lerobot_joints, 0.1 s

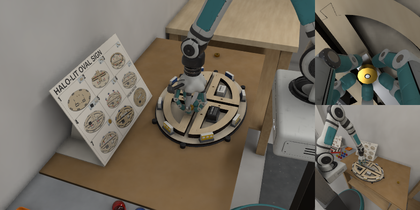R joints 16 27 130 -1 23 75, 433 -107 56, 0 0 -100, -1 -100 0, 34, tips 0 -25 146, 24 -8 147, 14 21 146, -15 20 147, -24 -8 146. Torso joints 763. Base. Camera 292 849 786, 22 -77 -60, -96 -27 -1
{"j1.pos": 15.9, "j2.pos": 27.2, "j3.pos": 130.0, "j4.pos": -0.7, "j5.pos": 22.9, "j6.pos": 75.1, "grip.pos": 22, "thumb_x.pos": 0.0, "thumb_y.pos": -25.2, "thumb_z.pos": 146.5, "index_x.pos": 23.5, "index_y.pos": -8.2, "index_z.pos": 146.5, "middle_x.pos": 14.5, "middle_y.pos": 20.5, "middle_z.pos": 146.5, "ring_x.pos": -14.9, "ring_y.pos": 20.5, "ring_z.pos": 146.5, "little_x.pos": -24.0, "little_y.pos": -7.6, "little_z.pos": 146.1, "t1.pos": 762.9, "forward.pos": 0.0, "left.pos": 0.0, "turn_left.pos": 0.0}

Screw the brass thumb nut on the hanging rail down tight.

{"j1.pos": 16.2, "j2.pos": 27.1, "j3.pos": 130.2, "j4.pos": 0.4, "j5.pos": 22.7, "j6.pos": 47.4, "grip.pos": 22, "thumb_x.pos": 0.0, "thumb_y.pos": -25.7, "thumb_z.pos": 145.7, "index_x.pos": 24.1, "index_y.pos": -8.0, "index_z.pos": 146.5, "middle_x.pos": 14.1, "middle_y.pos": 20.3, "middle_z.pos": 146.4, "ring_x.pos": -14.8, "ring_y.pos": 20.4, "ring_z.pos": 146.6, "little_x.pos": -24.5, "little_y.pos": -7.9, "little_z.pos": 146.2, "t1.pos": 762.8, "forward.pos": 0.1, "left.pos": 0.1, "turn_left.pos": 0.0}
